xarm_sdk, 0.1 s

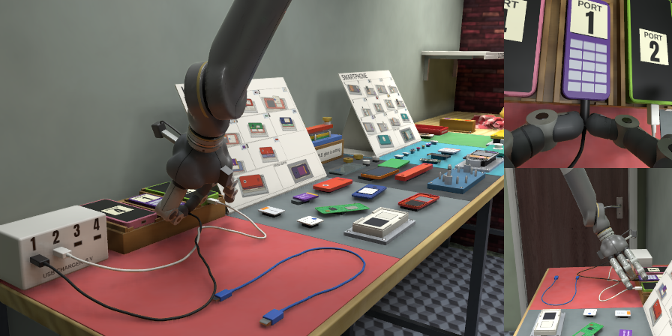R 721 6 872, 50 -25 -83, 2 -96 29, 2, tips 0 -17 159, 30 94 176, 0 9 162, -30 94 177. Camera 52 652 1161, 61 -76 -22, -78 -62 1
arm.set_servo_cartesian([721.4, 5.7, 871.7, 160.4, -28.5, 10.6])
arm.set_gripper_position(10)
arm.move_thumb(0.0, -16.6, 159.5)
arm.move_index(30.3, 94.4, 176.1)
arm.move_middle(0.0, 8.5, 162.0)
arm.move_ring(-30.3, 94.1, 176.8)

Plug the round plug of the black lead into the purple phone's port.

arm.set_servo_cartesian([721.6, 5.8, 871.6, 160.5, -28.5, 10.5])
arm.set_gripper_position(58)
arm.move_thumb(0.0, -21.6, 159.5)
arm.move_index(30.3, 94.0, 175.9)
arm.move_middle(0.0, 13.5, 162.0)
arm.move_ring(-30.3, 94.2, 176.3)
